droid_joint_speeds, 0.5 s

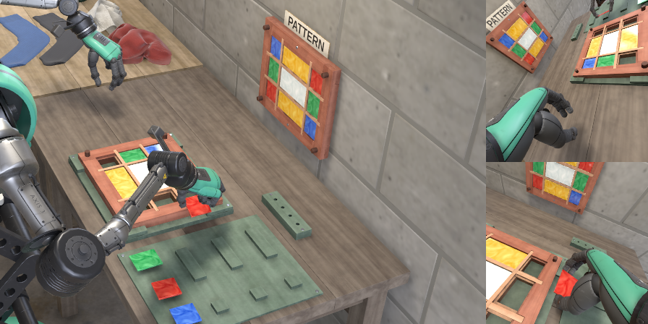R joints 20 56 -32 118 41 -55 51, 478 -184 72, 2 32 -95, 100 0 1, 47, tips 15 16 124, 24 77 125, 7 77 125, -10 42 59, -21 41 53. L joints 24 80 -29 108 95 -51 -30, 453 322 116, 0 0 -100, -70 71 0, 26, tips 15 -26 125, 24 -67 126, 7 -67 125, -10 -40 66, -22 -39 59. Torso joints 289. Base. Camera -173 -1449 1159, 43 71 -57, 88 -48 7

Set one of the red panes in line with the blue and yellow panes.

[0.16, -0.48, -0.18, -0.22, -0.23, -0.01, 0.10, 0.68, 0.000, 0.003, -0.001, 0.000, 0.000, 0.000, 0.000, 0.000, 0.000, 0.000, 0.000, 0.000, 0.000, 0.000, 0.000, 0.00, 0.00, 0.00, 0.00, 0.00, 0.00, 0.00, 0.73, 0.000, 0.000, 0.000, 0.000, 0.000, 0.000, 0.000, 0.000, 0.000, 0.000, 0.000, 0.000, 0.000, 0.000, 0.000, 0.000, 0.000, 0.000, 0.000]
